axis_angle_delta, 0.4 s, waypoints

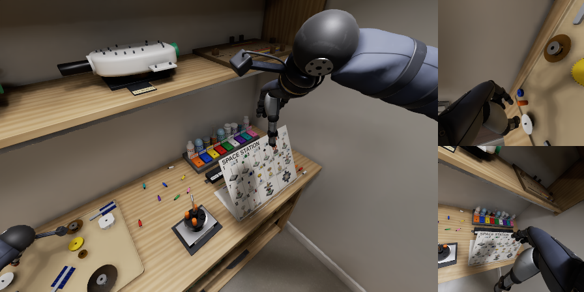R 493 -129 528, 0 0 -100, 100 0 0, 96, tips 15 -12 123, 21 106 124, 4 106 125, -13 107 122, -28 104 102. L 380 680 94, -36 44 -82, -78 -62 0, 16, tips 15 -25 124, 15 -69 125, 6 -43 74, -10 -40 66, -22 -40 59. Base. Head -2 41. Camera 135 -3 775, 76 -3 -65, -3 -100 0

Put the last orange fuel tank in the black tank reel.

right position: 0.0 0.0 0.0
left position: 0.4 5.3 -0.9; rotation: 0.02 0.01 1.00 9.5; thumb: 0.0 0.0 0.0; index: 0.0 0.0 0.0; middle: 0.0 0.0 0.0; ring: 0.0 0.0 0.0; little: 0.0 0.0 0.0
base: 0.0 0.0 0.0
